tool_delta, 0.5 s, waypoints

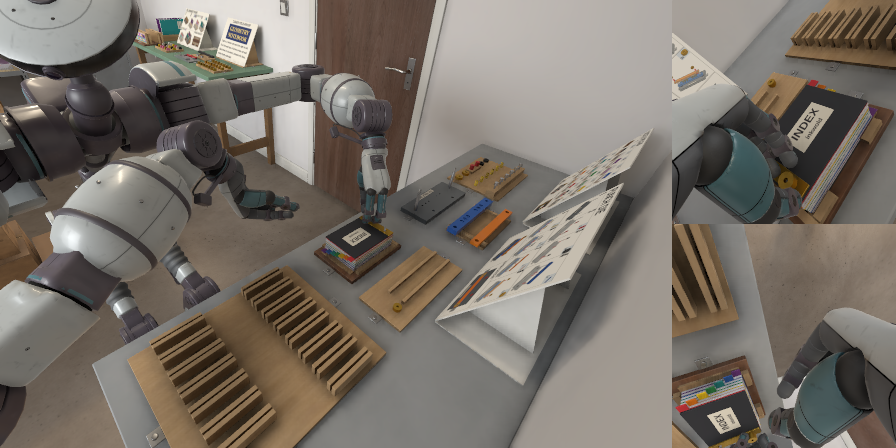R -85 440 605, 92 33 19, -38 83 41, 4, tips 21 41 153, 24 76 154, 9 54 93. L 117 507 704, 0 100 1, -25 -1 97, 22, tips 21 -37 153, 34 -79 154, 9 -79 154. Base. Camera 584, 4 62 79, 100 -6 0

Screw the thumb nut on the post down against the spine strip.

R500501500t500500500i500500500m500500500 L500500501501500407499t500500500i500500500m500500500 B500500500
